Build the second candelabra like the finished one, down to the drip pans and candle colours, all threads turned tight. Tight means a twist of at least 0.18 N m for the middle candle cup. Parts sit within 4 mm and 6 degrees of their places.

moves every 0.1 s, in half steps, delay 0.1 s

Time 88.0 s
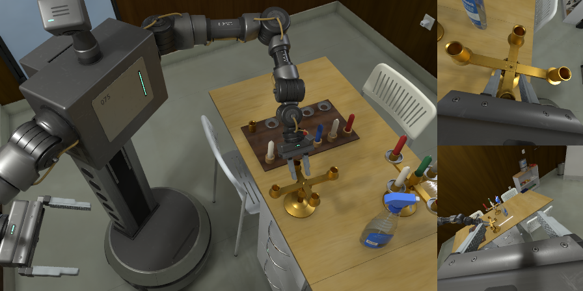C551 R430651323595530503498516401110e324677314 L555755422519577439405500470039e535675520

L496428540506486507513
L492444562508478512500
L491470581511470516500e487460545
L491492590512468516500
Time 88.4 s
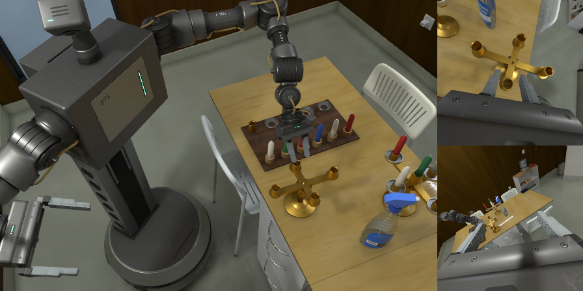C551 R429651323595530503498516401110e324677314 L554742432521581445409495458048e534666528

L490504592512468516500
L486510592512466516500
L480516594512466516500
L478520591512468516500
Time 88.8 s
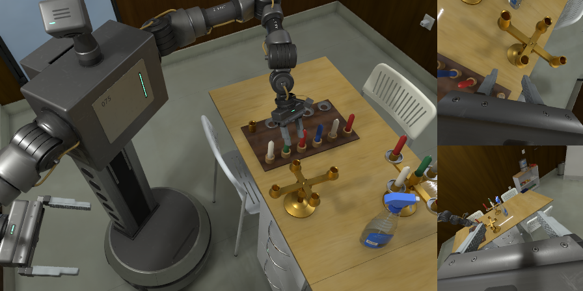C551 R430650323595530503498516401110e324677314 L551742452523588458423490436052e530661538

L474526589512468516500e485494535
L467532584512468516500e486498531
L465534581512466516500
L460540576512468516500
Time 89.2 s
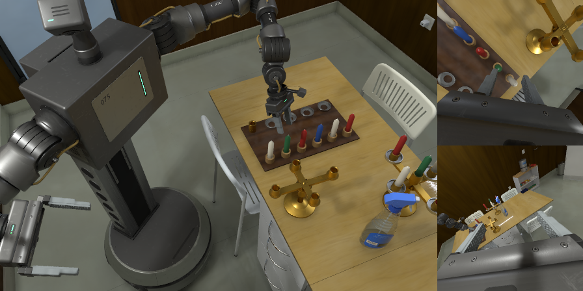C551 R430650323595530503498516401110e324677314 L545748470521593471442488419052e527661547

L456542575512468516500
L452544570512468516500
L451546568512466516500
L450546563512468516500
